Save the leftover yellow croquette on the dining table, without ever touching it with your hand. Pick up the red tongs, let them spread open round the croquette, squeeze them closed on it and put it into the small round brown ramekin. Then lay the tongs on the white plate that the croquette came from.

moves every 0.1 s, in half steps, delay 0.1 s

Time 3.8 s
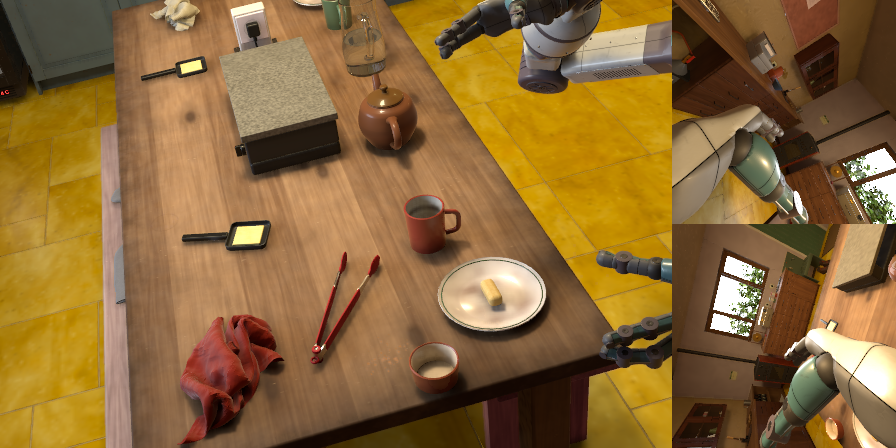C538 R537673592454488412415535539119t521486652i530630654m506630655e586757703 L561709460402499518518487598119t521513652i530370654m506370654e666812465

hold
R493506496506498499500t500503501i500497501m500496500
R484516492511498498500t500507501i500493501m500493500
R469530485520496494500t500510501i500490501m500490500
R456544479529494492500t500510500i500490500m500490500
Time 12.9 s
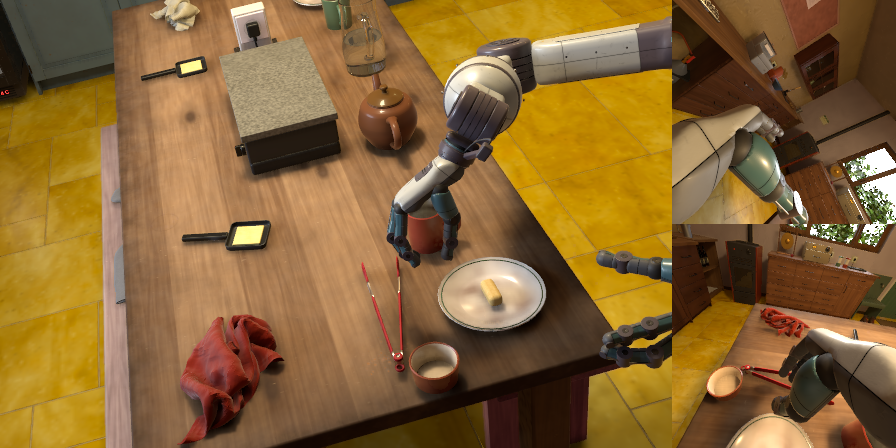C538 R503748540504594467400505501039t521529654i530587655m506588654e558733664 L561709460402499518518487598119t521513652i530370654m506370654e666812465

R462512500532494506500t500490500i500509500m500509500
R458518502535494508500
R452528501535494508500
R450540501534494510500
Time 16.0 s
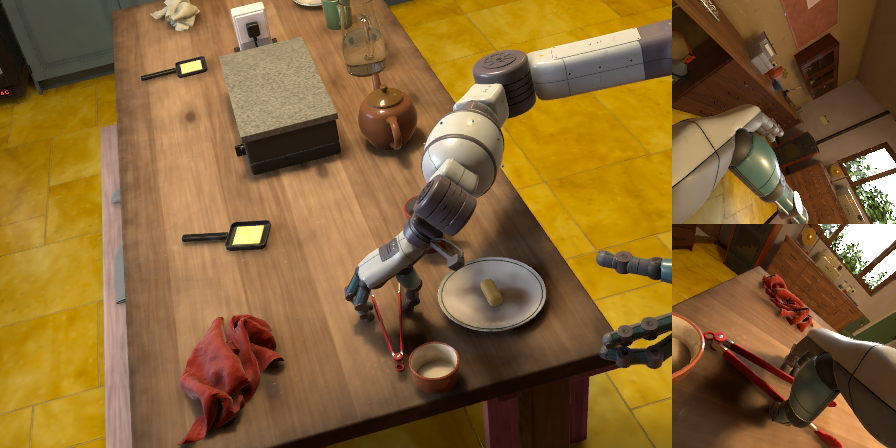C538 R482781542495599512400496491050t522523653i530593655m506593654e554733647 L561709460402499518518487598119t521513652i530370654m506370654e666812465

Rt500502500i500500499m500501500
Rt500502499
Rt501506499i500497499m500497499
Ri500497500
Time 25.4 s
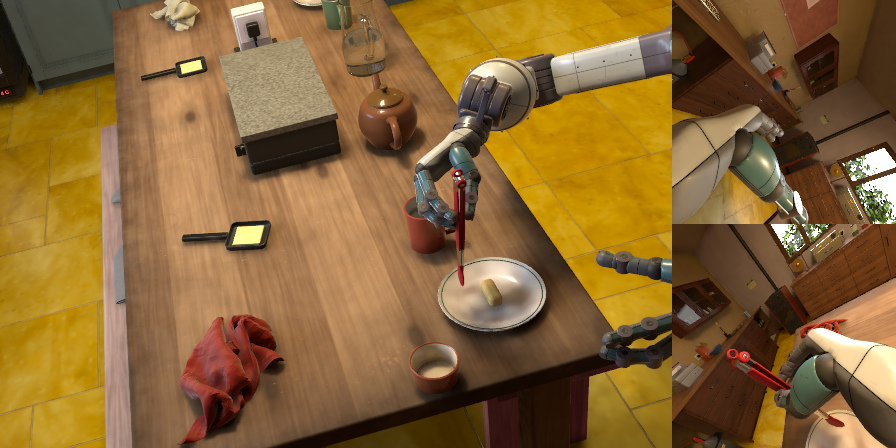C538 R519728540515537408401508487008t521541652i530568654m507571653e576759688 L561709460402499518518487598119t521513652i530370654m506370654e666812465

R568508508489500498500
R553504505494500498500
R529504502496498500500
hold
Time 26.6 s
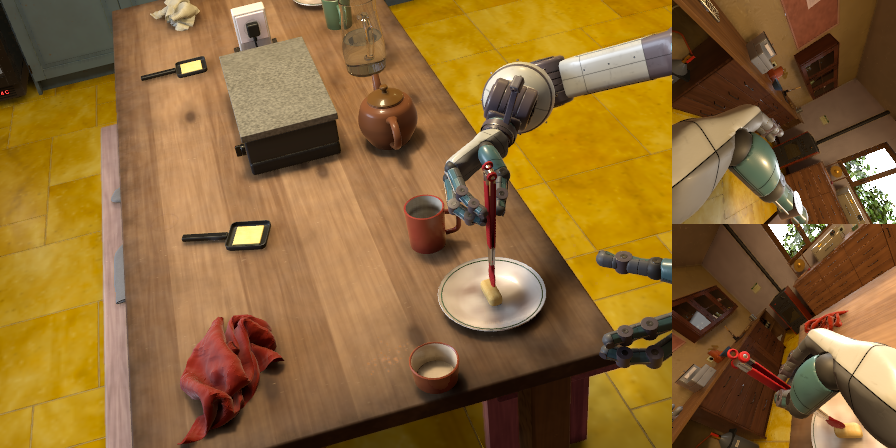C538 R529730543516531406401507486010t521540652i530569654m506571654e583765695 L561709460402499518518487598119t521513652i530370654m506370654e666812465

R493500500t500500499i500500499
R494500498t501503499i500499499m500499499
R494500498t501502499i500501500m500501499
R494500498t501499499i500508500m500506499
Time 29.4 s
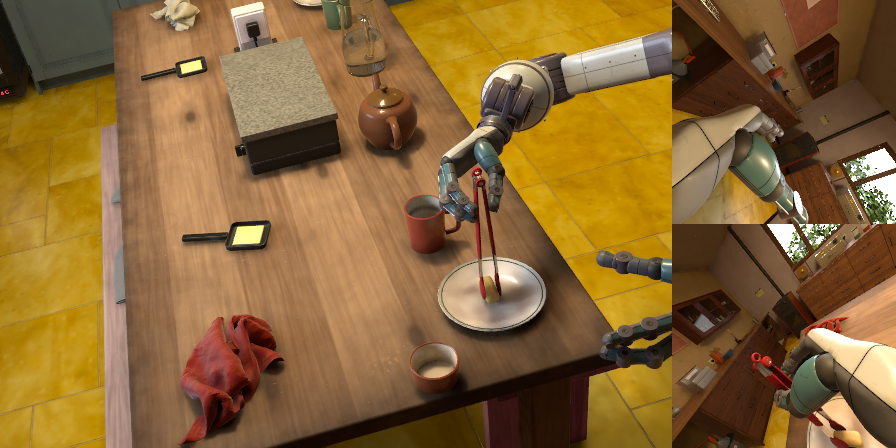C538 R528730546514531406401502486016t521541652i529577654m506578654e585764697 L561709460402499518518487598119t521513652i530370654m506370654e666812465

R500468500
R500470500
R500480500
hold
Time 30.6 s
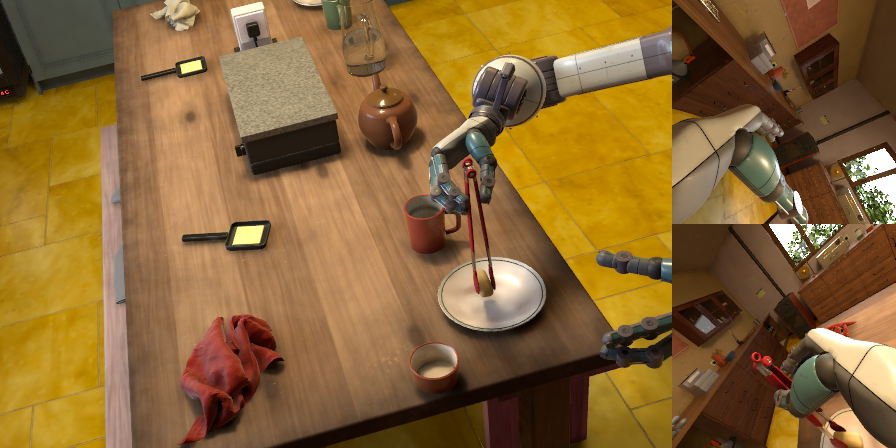C538 R523720539515530406401503485016t522541652i530577654m506578654e578761690 L561709460402499518518487598119t521513652i530370654m506370654e666812465

R451476424
R449486420
R445492418
R446500416
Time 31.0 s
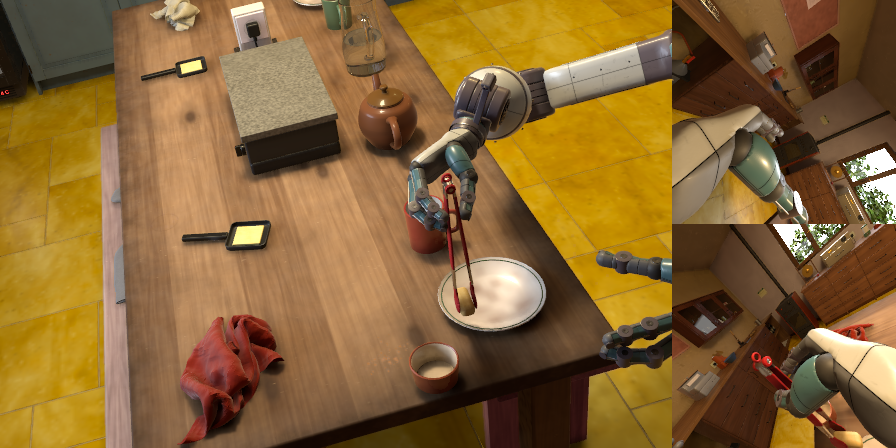C538 R513716523515531406401503485016t522541652i530577654m506578654e568759673 L561709460402499518518487598119t521513652i530370654m506370654e665812465

R447502419
R451506424
R456508432499502502500
R465512447
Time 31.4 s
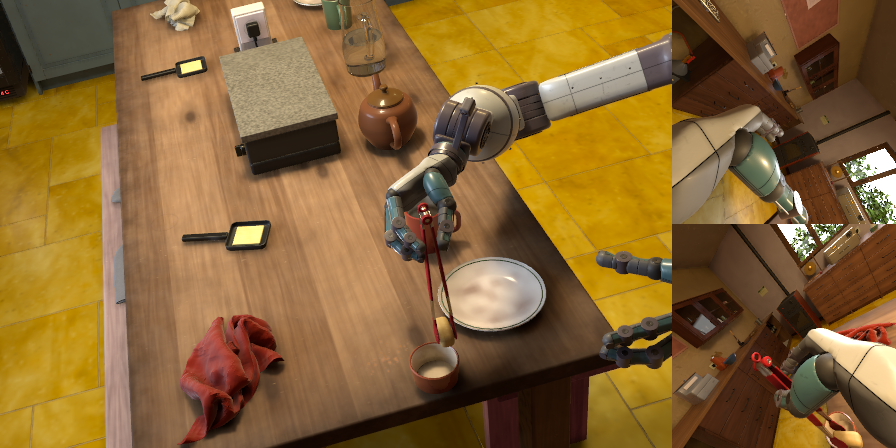C538 R503716507515531406401503485016t522541652i530577654m506578654e562757656 L561709460402499518518487598119t521513652i530370654m506370654e665812465

R475512461
R487506480
R494502494
hold
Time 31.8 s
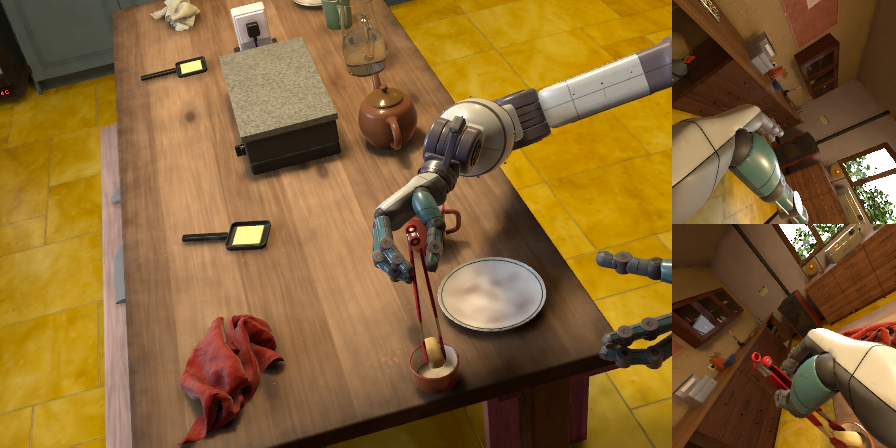C538 R498719500515530406401502485016t522541652i530577654m506578654e560757648 L561709460402499518518487598119t521513652i530370654m506370654e665812465

hold
hold
hold
hold
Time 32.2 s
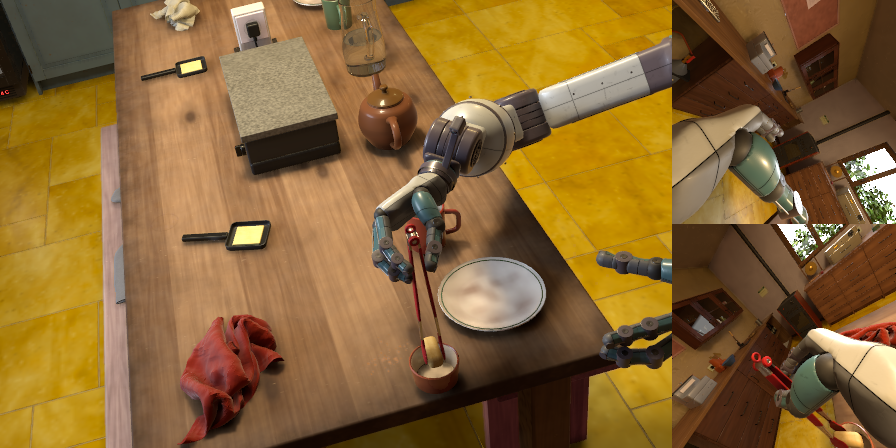C538 R498719500514530406401502486016t522541652i530577654m506578654e561757648 L561709460402499518518487598119t521513652i530370654m506370654e666812465

hold
R501512506498500499500
R500524512496500500500
R498534511
R498534506
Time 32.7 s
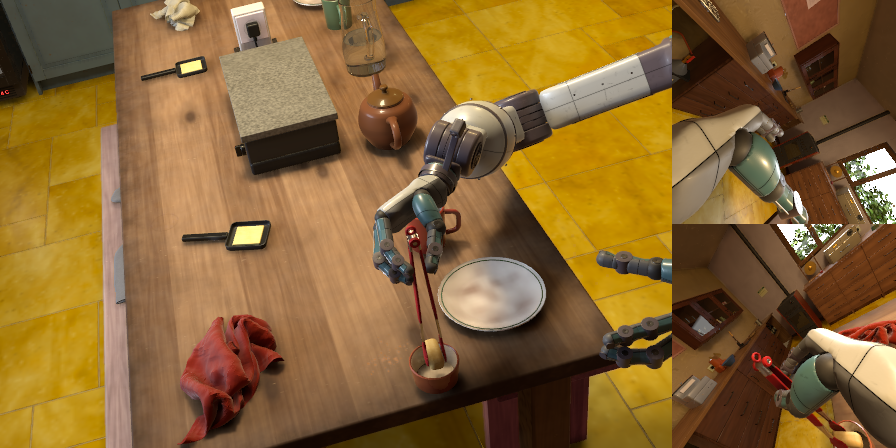C538 R498721501514529405401502486016t522541652i530577654m506578654e562759649 L561709460402499518518487598119t521513652i530370654m506370654e666812465

R502534501
R502530501
R502524501t505521493i499484495
R499518502
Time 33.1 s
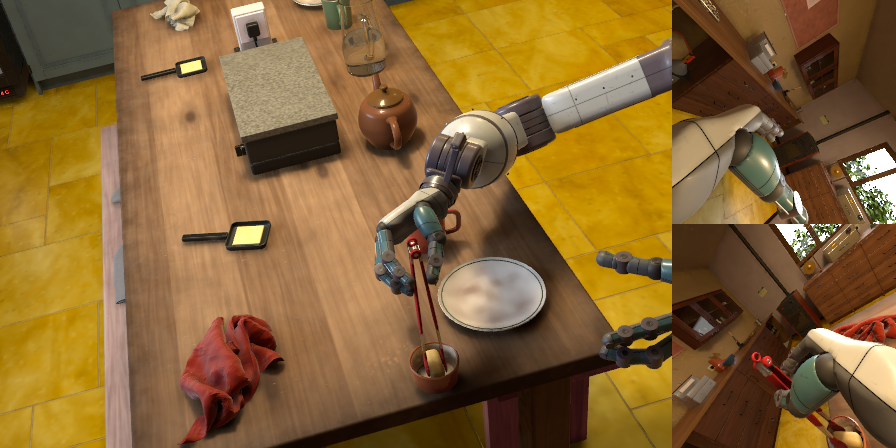C538 R498728502514529405401502486016t522541652i530577654m506578654e564763650 L561709460402499518518487598119t521513652i530370654m506370654e666812465

R500512500
hold
hold
hold
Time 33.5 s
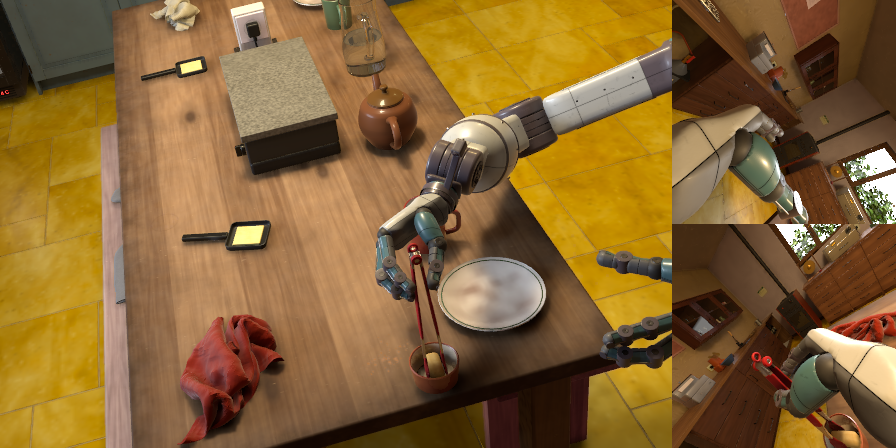C538 R498730502514528405401502486016t522541652i529577654m506578654e564764651 L561709460402499518518487598119t521513652i530370654m506370654e666812465

Rt503516495i500488496m500495498
Rt501506499i500496499m500498500
Rt499498500i500501500m500501500
Rt500503500i500498500m500499500
Rt501507498i500496499
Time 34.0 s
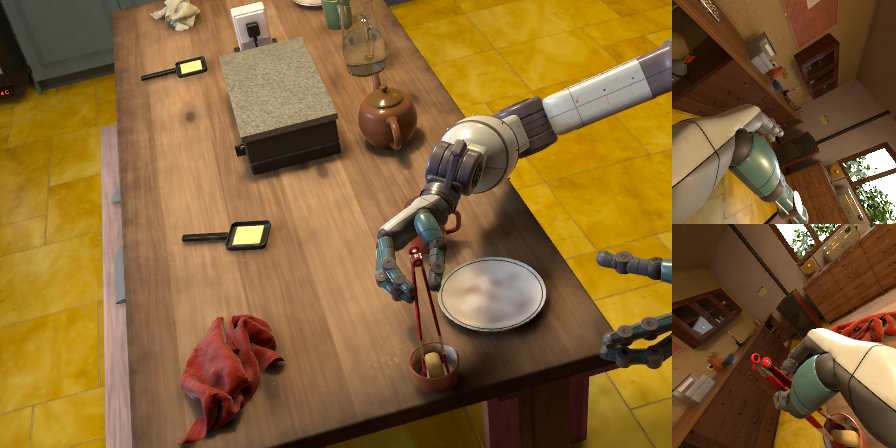C538 R498731502514529405401502486022t521537653i530579655m506580654e564764651 L561709460402499518518487598119t521513652i530370654m506370654e666812465

hold
hold
Rt501507499m500497499
hold
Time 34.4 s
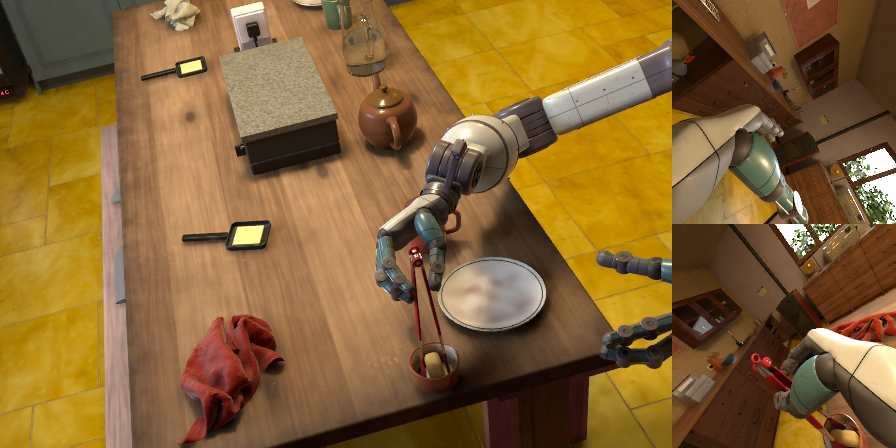C538 R498730502514529405401502486021t521538653i530578655m506580655e564764651 L561709460402499518518487598119t521513652i530370654m506370654e666812465

hold
R500482500t502509498i500495499
R501468503
R501456503
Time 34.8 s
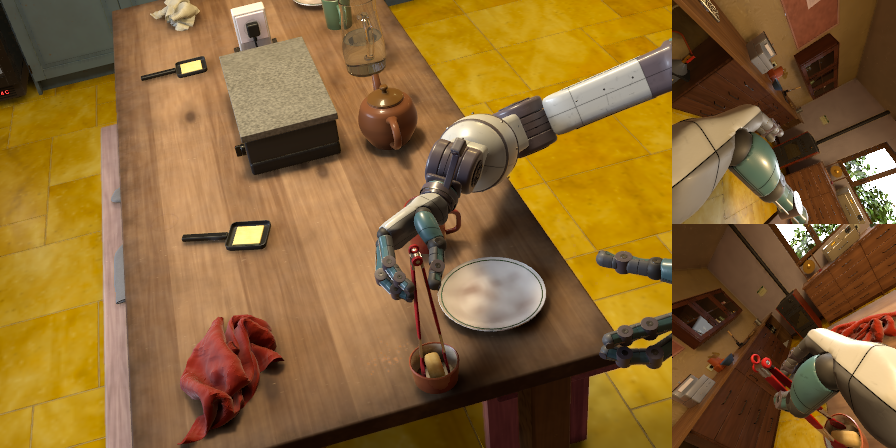C538 R498728502514528405401502486021t521539653i530578655m506580655e564764651 L561709460402499518518487598119t521513652i530370654m506370654e666812465

R501460506m500496499
R501472503
hold
hold
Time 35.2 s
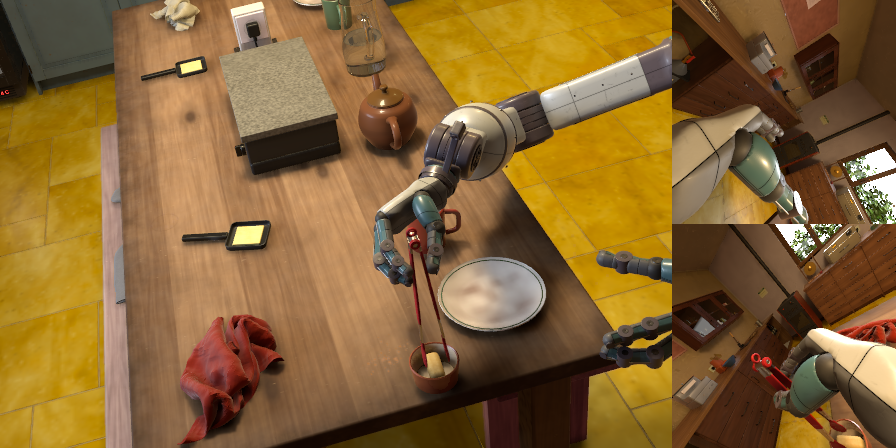C538 R498722502514529405401502486020t521539653i530578655m505579655e562760650 L561709460402499518518487598119t521513652i530370654m506370654e666812465

hold
R500494500t503515496i500491497m501495498
R501488503t504524492i500485495m501492497
R501478506t504526490i500483494m500491496
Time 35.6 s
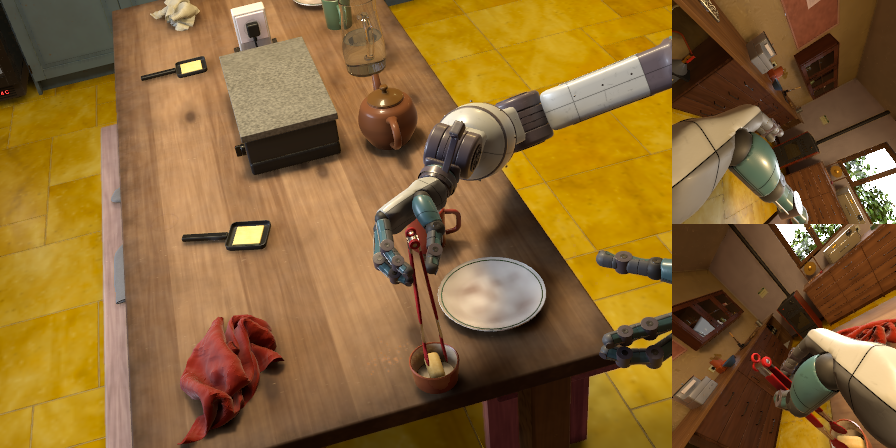C538 R498721502514528405401502486015t522542653i530577654m506578654e562760650 L561709460402499518518487598119t521513652i530370654m506370654e666812465

R509472513t504523491i499483494m500492497
R527472532507500500500t504521492i499483494m500492497
R547480556515502502500
R563494573519502503500
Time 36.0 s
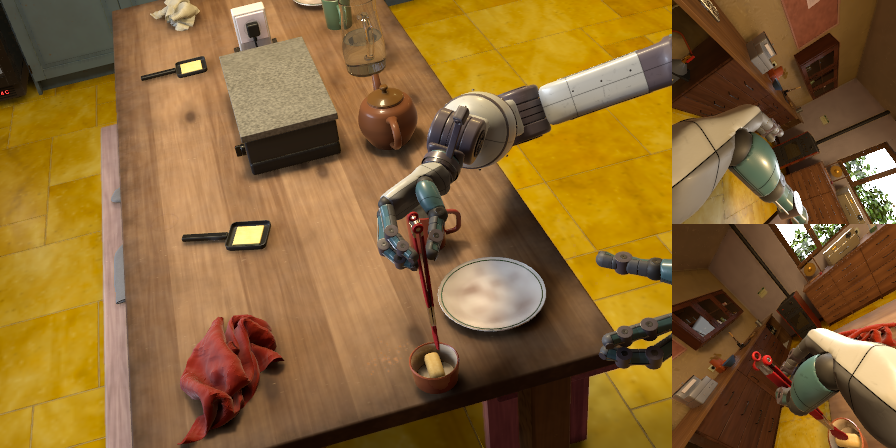C538 R502717507514531406401503486009t521546652i530575654m506575653e562757653 L561710460402499518518487598119t521513652i530370654m506370654e665812465

R570510580521500504500
R572520581523500505500
R571522583526500504500
R573522582526500504500
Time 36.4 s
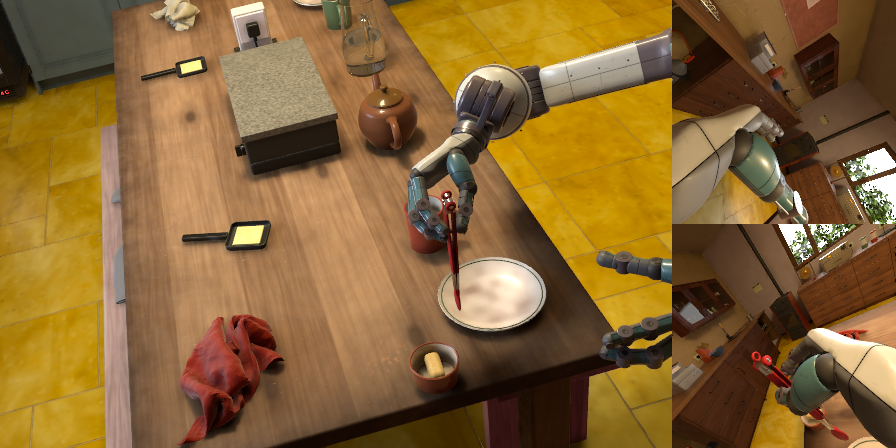C538 R515719523511545411401501488009t521546652i530575654m506575653e565754668 L561709460402499518518487598119t521513652i530370654m506370654e666812465

R573524579527500503500
R561532567531500503500
R545540548537498505500
R527548522539498506500
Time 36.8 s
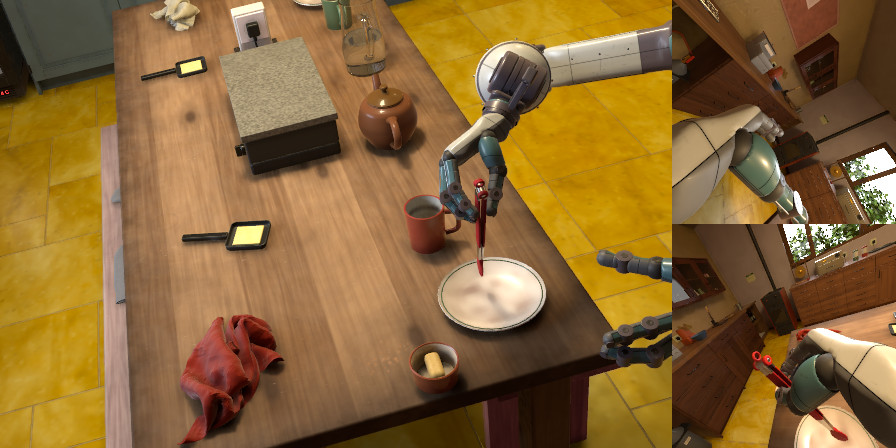C538 R528726538508561421401500490009t522546652i530575654m506575653e569749683 L561709460402499518518488598119t521513652i530370654m506370654e666812465

R513552499542498505500
R504550479542498505500
R503546469542498505500
R506544461542500505500
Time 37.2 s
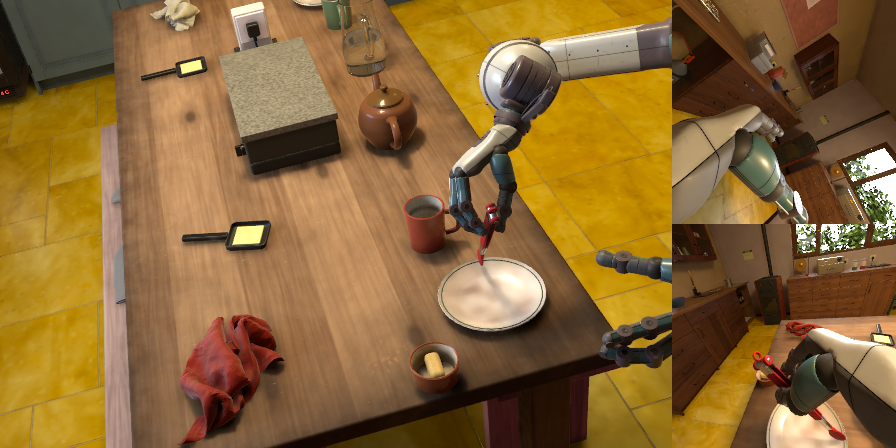C538 R531737538506580441401499489009t522546652i530575654m506575654e566742680 L561709460402499518518487598119t521513652i530370654m506370654e665812466

R505546458542500505500
R505548458541500507500
R505550463539500506500t504519493i499486495m500494497
R507552467539500506500t504520492i499485494
